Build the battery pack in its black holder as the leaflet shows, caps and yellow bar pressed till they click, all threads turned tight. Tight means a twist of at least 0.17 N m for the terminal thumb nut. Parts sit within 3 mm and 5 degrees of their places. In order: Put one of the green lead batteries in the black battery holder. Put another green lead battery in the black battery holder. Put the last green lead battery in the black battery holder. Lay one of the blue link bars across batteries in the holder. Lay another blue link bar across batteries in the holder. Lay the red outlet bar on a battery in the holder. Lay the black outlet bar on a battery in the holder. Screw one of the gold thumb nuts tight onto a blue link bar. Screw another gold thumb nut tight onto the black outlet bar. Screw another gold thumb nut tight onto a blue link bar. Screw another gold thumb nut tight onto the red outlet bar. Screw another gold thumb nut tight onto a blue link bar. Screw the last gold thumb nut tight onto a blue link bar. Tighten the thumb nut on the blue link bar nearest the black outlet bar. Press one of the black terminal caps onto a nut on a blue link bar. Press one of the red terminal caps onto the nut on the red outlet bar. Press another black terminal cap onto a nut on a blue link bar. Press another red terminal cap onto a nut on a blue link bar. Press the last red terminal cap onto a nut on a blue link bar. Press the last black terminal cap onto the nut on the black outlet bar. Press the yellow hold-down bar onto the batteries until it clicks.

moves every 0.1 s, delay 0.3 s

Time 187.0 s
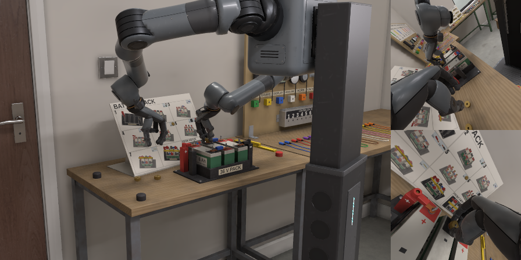C512 R510602681522596515445499583014t515532623i525563625m506563624r487557621e590535700 L463596633500600500420500439025t516474624i525432624m506433624r487460567e460498551

R502500501t500494500i500504500m500505500r499507500
Rt502488500i501509499m500509500r499510500
Rt502491500i501510499m500506500r499511500
Rt502496500i500504500r499508500
R499499500500498500500
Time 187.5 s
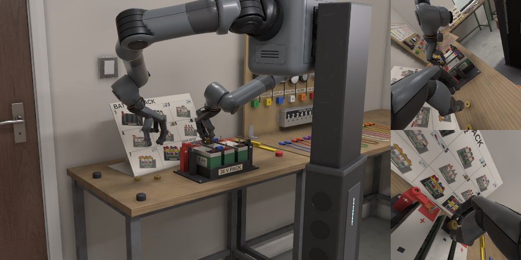C512 R511602682523596515445500584022t514528623i525567625m506567625r486561621e590535700 L463596633500600500420500440025t516474624i525432624m506433624r487460567e460498552

R499500499499485500500r500502500
R500500499499470500500t501500501
R502500500500464500500i500499500e518474520
R503500500500463501500t501500500
R502500499499463501500
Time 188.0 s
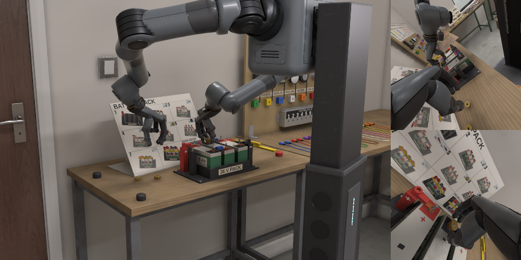C512 R511602681521596517437500578036t516520623i526574625m506573625r485573621e592533701 L463596633500600500420500440025t516474624i525432624m506433624r487460567e460498552

R501500499499466500500
R501500499500479500500
hold
R500499500499498500500
Re498496502
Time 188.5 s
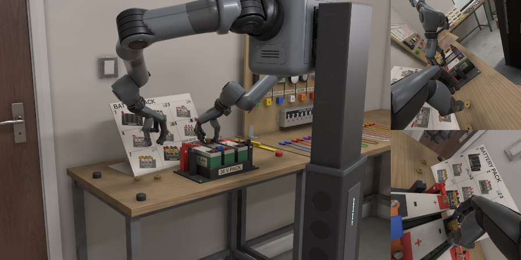C512 R511602681506596527402500521036t517520623i526573625m506573625r485573621e601520710 L463596633500600500420500439025t516474624i525432624m506433624r487460567e460498552

hold
hold
R500500500
hold
R499500499
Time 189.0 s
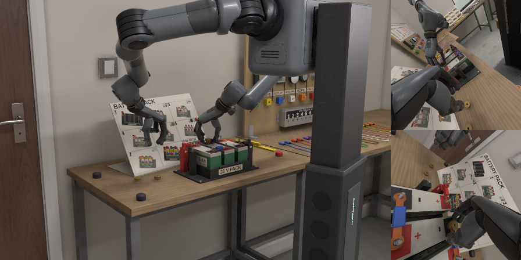C512 R511602681504596527401500514036t517520623i526573625m506573625r485573621e602517711 L463596633500600500420500439025t516474624i525432624m506433624r487460567e460498551

hold
R499500500
hold
hold
hold
R500501500500501500500t500504500i500495500m500495500r500495500
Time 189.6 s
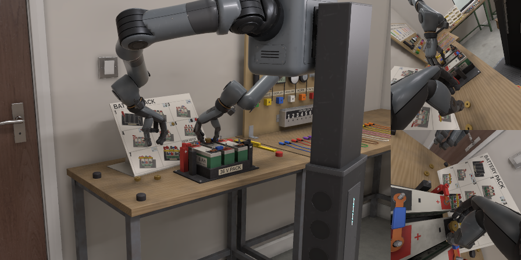C512 R511602681504596527401500515036t517520623i526573625m506573625r485573621e602518711 L463596633500600500420500439025t516474624i525432624m506433624r487460567e460498551

hold
R501500500t500504500i500495500m500495500r500495500
R501499500500501500500t500504500i500495500m500495500r500495500
Ri500495500m500495500r500495500
Rt500503500i500495500m500495500r500495500
R500499500500501500500t500504500i500499500m500495500r500495500
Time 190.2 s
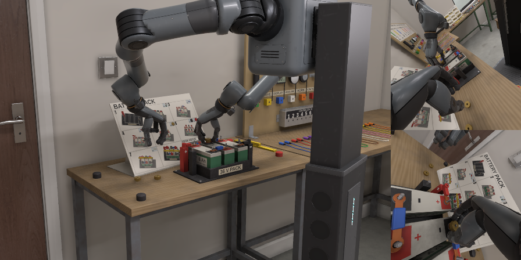C512 R511603681504596527401500516027t517524623i525568625m506567625r486568621e601518711 L463596633500600500420500439025t516474624i525432624m506433624r487460567e460498551

Rm500494500r500495500
Rt500504500m500497499r500495500
Rt500506499i499494499r500496500
R501500499500501500500t502521493i499485495m500494496
Rt504534485i498478492m500489495
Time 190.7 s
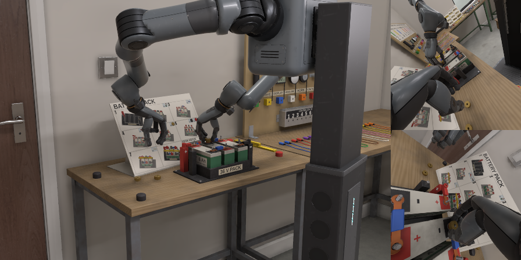C512 R511602681505596527401500517018t517529624i525565625m506561625r486560621e601518711 L463596633500600500420500439025t516474624i525432624m506433624r487460567e460498551

R500500500500503500500t504528488i498481493r500499500
R500500500501507500500t504524490i499483494m500490496
R499500501501515500500
R499500501500522500500t504526489i499482493
R499500501500527500500t506530487i498480492m500489495e486518490
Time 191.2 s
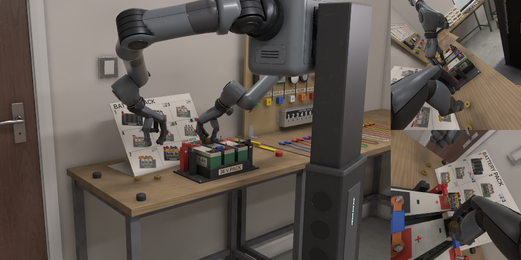C512 R511602681506596526402500521014t516532623i525563625m506561625r487556621e601519711 L463596633500600500420500439025t516474624i525432624m506433624r487460567e460498551

R500500501500529500500t508534484i498479491m500488494
R500499501501529499500t510535483i498478491m500487494
R500499501501527499500i498479491
R500499500500523499500t512535483
R500499499500517499500e489509490
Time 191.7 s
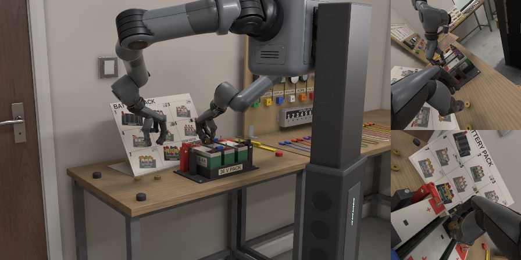C512 R511603681516596521421500562013t512532622i525562624m506561624r487556621e596528706 L463596633500600500420500439025t516474624i525432624m506433624r487460567e460498551

R501499499500510500500
hold
Rt514535483i498478491m500489495
R501499499500500499500
Rt511527490i499483494m500492497
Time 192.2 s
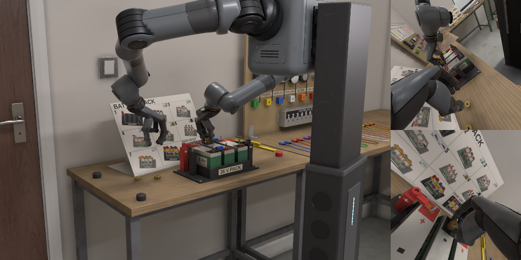C512 R511603682522596515445500583012t512532622i525562624m506559624r487556621e590535700 L463596633500600500420500439025t516474624i525432624m506433624r487460567e460498552

R500500499t504510497i499494498m500497499
Rt499500500i500501500m500501500r500501500
Rt500499500m500501500r500502500
R501499499t500498500i500501500m500502500r500503500
Rt501498500i500501500m500502500r500503500
R500499500t501494500i500505500m500506500r499507500
R500499500t503490500i501512499m500513499r499510500
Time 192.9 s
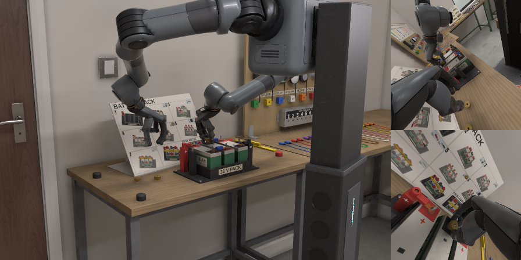C512 R511602682523596515445500583016t511530623i525565625m506561625r486557621e590535700 L463596633500600500420500439025t516474624i525432624m506433624r487460567e460498552

Rt504492501i501512500r499510500
Rt504495501i500505500m500506500r499510500
R500498500i500498501
R501488501
R505479503500499501500t501500500i500498500
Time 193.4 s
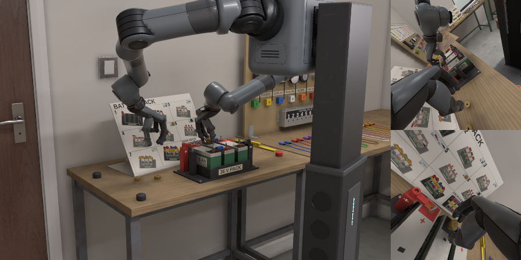C512 R511602681523596515445500584038t515521623i526577624m506574624r485569621e590535700 L463596633500600500420500439025t516474624i525432624m506433624r487460567e460498552

R521482512499498502500e526484515
R538492523498496504500e547475520
R549500529496495506500e562467518
R553505531495494506500e566460512
R553508532495493506500e563453506
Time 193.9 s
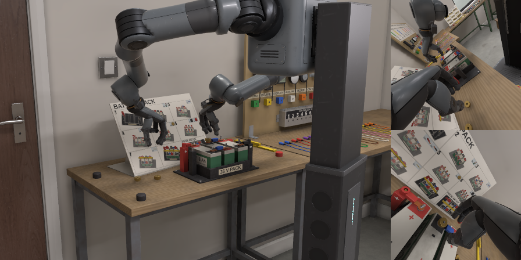C512 R517595685520597514443500582038t517520623i526574625m506574624r485574621e596531703 L463596633500600500420500439025t516474624i525432624m506433624r487460567e460498552

R551512530494493507500e554452499
R545520527494493507500e541462494
R538528523495494506500e526477493
R527534517496495504500
R516535510496496503500
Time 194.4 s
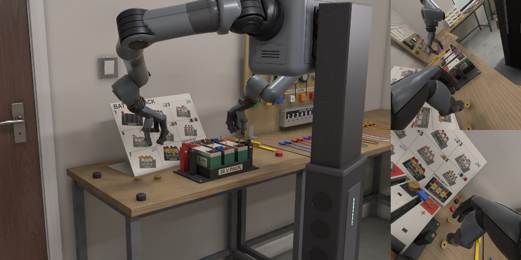C512 R544600702507600506433500575038t517520623i526574625m506574624r485574621e629508709 L463596633500600500420500440025t516474624i525432624m506433624r487460567e460498552

R508531504
R503525501499499501500
R500513500
R500503500
hold
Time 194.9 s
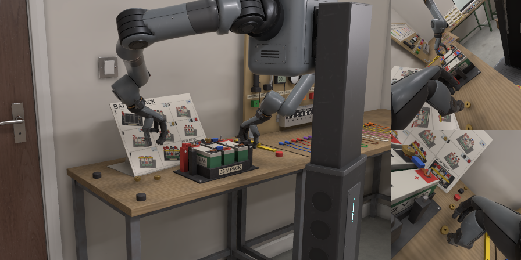C512 R554618708500600500428500569038t517520623i526574625m506574624r485574621e636507705 L463596633500600500420500439025t516474624i525432624m506433624r487460567e460498551

hold
R499507500
R499514499
R499517499
R500517500
R500515500
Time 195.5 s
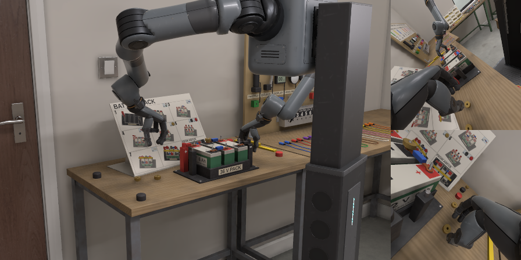C512 R554621708500600500428500569038t517520623i526574625m506574624r485574621e636511704 L463596633500600500420500439025t516474624i525432624m506433624r487460567e460498551

R500510500
R500505500
hold
hold
Rt500505500i500496500m500495500r500495500
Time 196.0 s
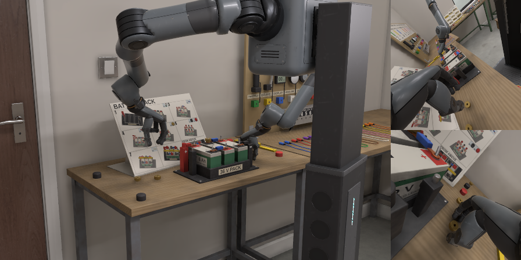C512 R554629708500600500428500569038t517520623i526574625m506574624r485574621e634517702 L463596633500600500420500439025t516474624i525432624m506433624r487460567e460498551

hold
Ri500495500m500495500r500495500
R501501499t500504500i500495500m500495500r500495500
Rt500504500i500495500m500495500r500495500
Rt500504500i500495500m500495500r500495500
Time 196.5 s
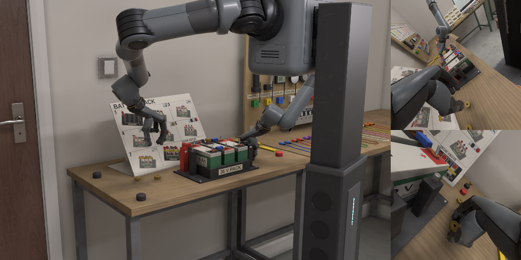C512 R554629708500600500428500569031t517524623i526571625m506570624r485570621e634518702 L463596633500600500420500439025t516474624i525432624m506433624r487460567e460498552

Rt500504500i499494500m500495500r500495500
Rt500504500i499494500m500495500r500495500
R501501499t500504500i499493500m500495500r500495500
Rt500499500i499493499m500500499r500495500
Rt500504499i500496499m500499499
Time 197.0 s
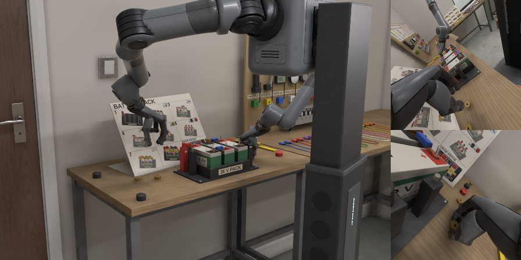C512 R554629708499600500428499569019t517529624i525566625m506563625r486562621e634518702 L463596633500600500420500439025t516474624i525432624m506433624r487460567e460498552

Rt501510497i500495498m500498499
Rt502516496i499493498m500496499r500499500
Ri499493497
R501495500i499491497m500496498r500499500
R501484500m500495498e501486506
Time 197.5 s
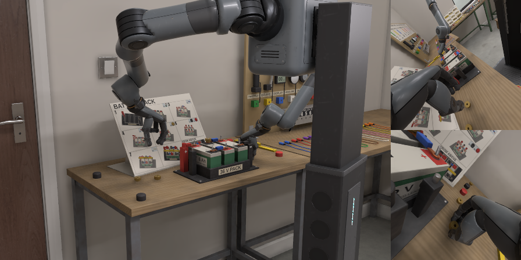C512 R554629708500600500428500569016t517529623i525563625m506561624r487557621e634518702 L463596633500600500420500439025t516474624i525432624m506433624r487460567e460498552

R499471499e503476508
R497460495e506470507
R495454488e507468506
R492452479e505471505
R488458469500499500500
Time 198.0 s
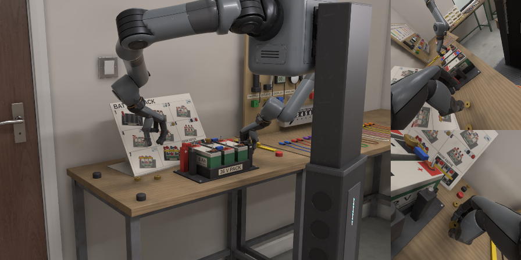C512 R554620707500600500428500569015t517531623i525563625m506561624r487556621e635512704 L463596634500600500420500439025t516474624i525432624m506433624r487460567e460498551

R485467460
R484476455
R484484453
R484490456500499500500e486530499
R486493462e484529498
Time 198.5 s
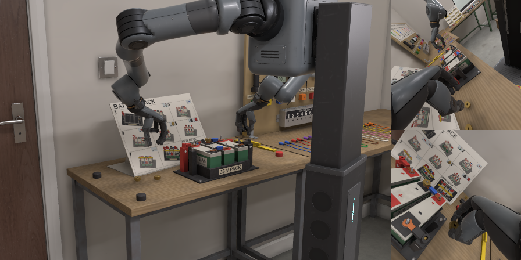C512 R548598691500600500427500569015t517531623i525563625m506561624r487556621e637501706 L463596633500600500420500439025t516474624i525432624m506433624r487460567e460498551

R489499471
R494508482
R498511492
R499506497
hold
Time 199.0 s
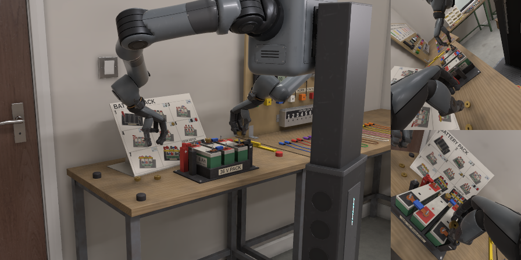C512 R541594671500600500427499568015t517531623i525563625m506561624r487556621e630516705 L463596633500600500420500439025t516474624i525432624m506433624r487460567e460498552

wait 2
R500500500
R501502500
R501504500
R500505500
R500505500
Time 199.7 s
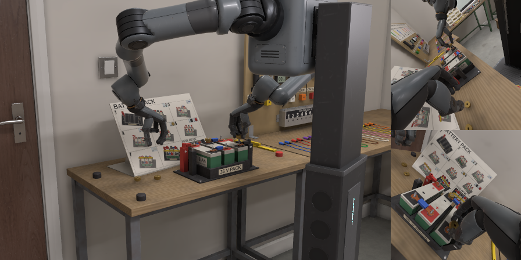C512 R541596670500600500427500568015t517531623i525563625m506561624r487556621e629519704 L463596633500600500420500439025t516474624i525432624m506433624r487460567e460498552

R500505500
R500505500
R500505499
R500506500
R500505500
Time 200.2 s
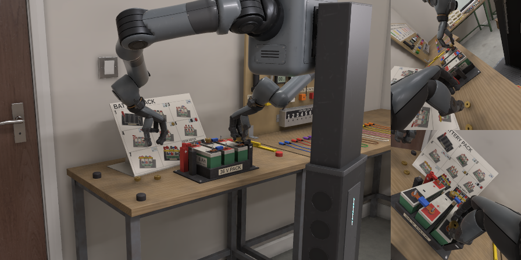C512 R541599670500600500427500568015t517531623i525563625m506561624r487556621e629521703 L463596633500600500420500439025t516474624i525432624m506433624r487460567e460498552

R500503500
hold
hold
R500500500t501507498i500496499m500498499
Rt501500500i500499500m500499500
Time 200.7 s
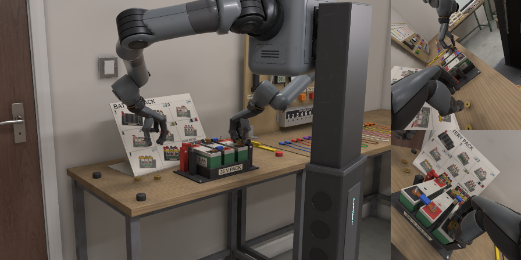C512 R541601670500600500427499568015t517530624i525563625m506561624r487556621e629522703 L463596633500600500420500439025t516474624i525432624m506433624r487460567e460498552

R500500500t500499500i500501500m500501500r500501500
R498500498t500499500i500502500m500502500r500502500
R489501489t500498500i500502500m500503500r500503500
R482502479t500498500i500503500m500503500r500504500e480522495
R490501474t500492500i501508500m500508500r499513500
R504500477t500493500m500509500r499511500
R517500491m500507500r499508498
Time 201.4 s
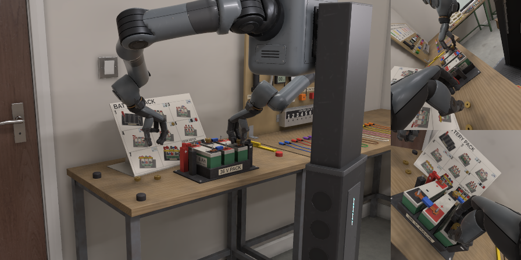C512 R538602667499600500427500568021t517527624i525566625m506565625r486558621e627524702 L463596633500600500420500439025t516474624i525432624m506433624r487460567e460498552

R526500510r500501498
R530501522r500495498
R526502528m500494499r500495498e518468509
R505501530m500489498r500497500
R484501529i499491499r500498501 L502499501
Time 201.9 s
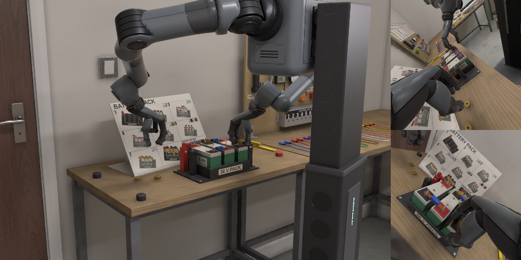C512 R542602664499600500426499567041t517520624i526573625m506582626r485578621e628526701 L462596633500600500421500439025t516474624i525432624m506433624r487460567e460498551

R474500513m500499500
R474499493i500499500 L498501499
R476499483500500500500t501506499m500501500
R481499476t504508499m500501500e481522495
R496499469t506513500e488520492
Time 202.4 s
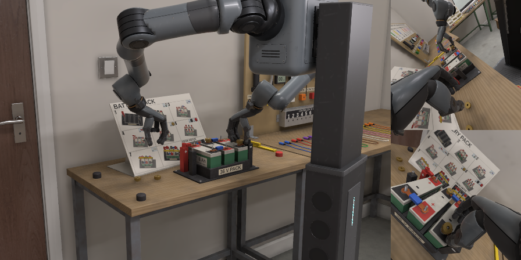C512 R539602675500600500427500568041t516515624i526572625m506572624r485574621e629518705 L463596634500600500420500440025t516474624i525432624m506433624r487460567e460498552

R515500466t503506500e502514490 L499500500
R526500485t500501500e514498496
R529500510t499498500e522480503 L502499500
R529501522r501492499e524470507
R526502527m500493499r501492499e519469507
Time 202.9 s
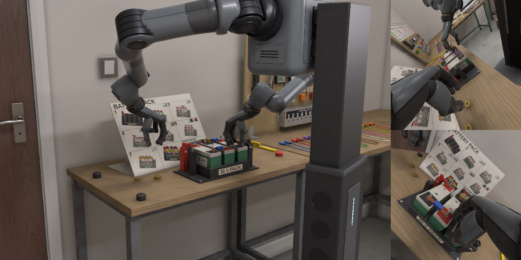C512 R537602661499600500426500567034t518523623i526573625m506573624r485578622e623529701 L462596633500600500420500439025t516474624i525432624m506433624r487460567e460498551

R505501530500501499500m500489498r500498500
R484501530i499491499
R474500513m500499500r500501500
R474500493i500499499m500501500r500501500
R476499483t501505500i500501500
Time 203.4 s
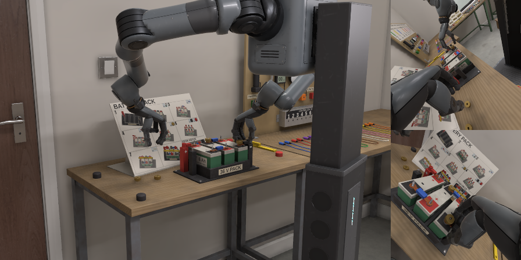C512 R544602674500600500426500567036t517521623i526574625m506572624r485572621e631517704 L463596633500600500420500439025t516474624i525432624m506433624r487460567e460498552

R481498476t504507500i500501500m500501500e480522495
R496499469t507512499e488520492 L499500499
R515501466t503506499e502515490
R525500485t500501500e515498496
R528499510t499498500e522479504 L502499500
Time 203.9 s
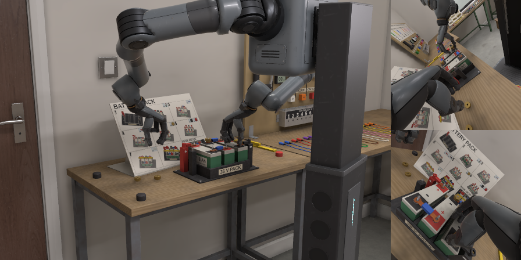C512 R534602668500600500426500568037t516519624i526573625m506573624r485573621e622525704 L463596633500600500420500440025t516474624i525432624m506433624r487460567e460498552

R530501523r501492499e524470507
R527502528t499499500r501492499e521469507
R505502530m500489498r500498500e506480507 L502499501
R484502529i499491499m500496499e491492508 L502499501
R473499513i500496500m500499500r500501500
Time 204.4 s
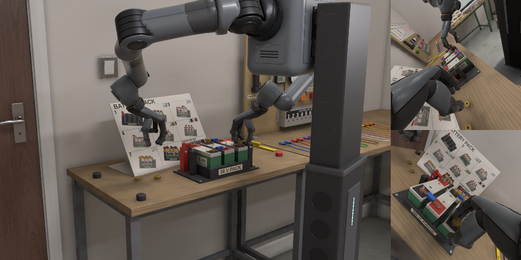C512 R544601667499600500426499567042t517521623i526579625m506579626r485573621e628521703 L462596633500600500421500439025t516474624i525432624m506433624r487460567e460498551

R474499494i500499500m500501500
R477499483t501505500i500501500 L498501499
R481499476t504507500 L499500499
R496499468t507512500
R515500466e501515490 L499500499
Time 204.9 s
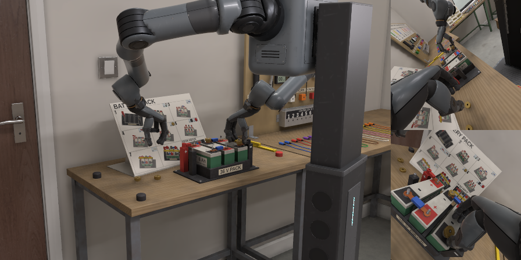C512 R537602674501600500426501568043t511513623i526572625m506572624r485573621e625519706 L463596634500600500420500440025t516474624i525432624m506433624r487460567e460498552

R525500486t500501500e512497497
R528500510t499498500e521479504 L502499500
R529501522t499498500r501492499e524470507
R529502525r501492499
R520501516m500490499r500498500 L502499501
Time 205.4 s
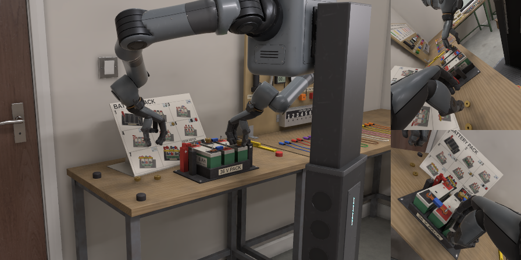C512 R540602662499600500426499567035t517522623i526573624m506574624r484580622e623527702 L462596633500600500420500439025t516474624i525432624m506433624r487460567e460498551

Ri499490500
Ri499489499m500497500r500501500
R502501498i499489499
R501501497i499489499
R497501501i499490499m500497499
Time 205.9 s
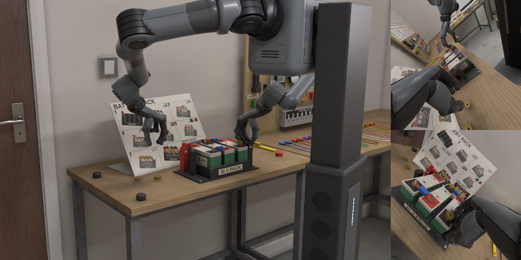C512 R548602671499600500426499568039t517521623i526579625m506574625r485572621e632516705 L463596634500600499420500439025t516474624i525432624m506433624r487460567e460498552

R484501513
R473500519i499493499m500499500
R472499508i500500499m500501500e481508505
R476499492i500505500m500502500e480515501
R478500483t501505500i501506501m500502500e480521497
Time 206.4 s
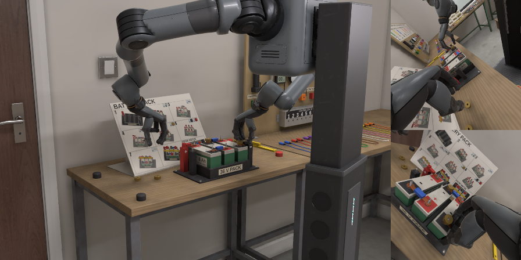C512 R544602675500600500427500568032t517521623i525568624m506571624r485573621e630516705 L463596634500600500420500440025t516474624i525432624m506433624r487460567e460498552

R484499474t506509500e483523493
R500499467t507513500e493521490
R517500468t502505499e505513490
R525499491t499500500e516494498
R528500513t499498500e522477505
